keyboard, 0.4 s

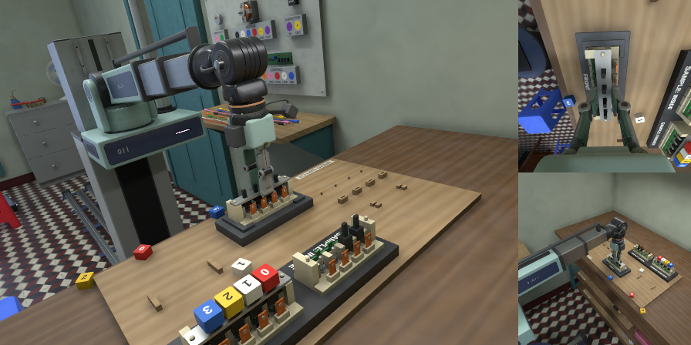R -38 266 583, 0 100 0, 63 0 -78, 21. Base. Camera 352, -6 38 92, 99 15 0

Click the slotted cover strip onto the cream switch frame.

> r1 z15
